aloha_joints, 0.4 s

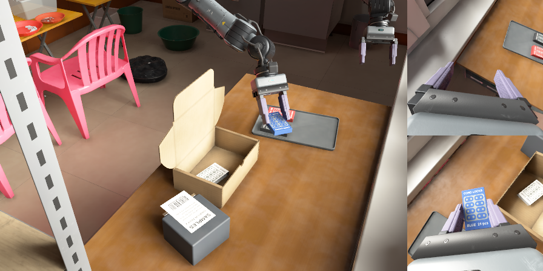R joints -8 37 -4 96 -18 -43 -126, 515 -439 137, 64 -15 -76, -23 -97 0, 53. L joints -14 16 -16 112 -31 -47 -162, 421 96 147, 53 -41 -74, -61 -79 0, 94. Torso joints 550. Base. Camera 1210 -1076 761, -70 40 -60, 50 87 -1
[-0.237, 0.285, -0.276, 1.952, -0.537, -0.820, -2.827, 1.00, -0.139, 0.652, -0.069, 1.669, -0.323, -0.754, -2.200, 0.57, 0.550, 0.000, 0.000, 0.000]

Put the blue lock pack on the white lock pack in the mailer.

[-0.237, 0.285, -0.276, 1.951, -0.536, -0.820, -2.827, 1.00, -0.107, 0.635, -0.070, 1.627, -0.151, -0.905, -2.128, 0.43, 0.550, 0.000, 0.000, 0.000]
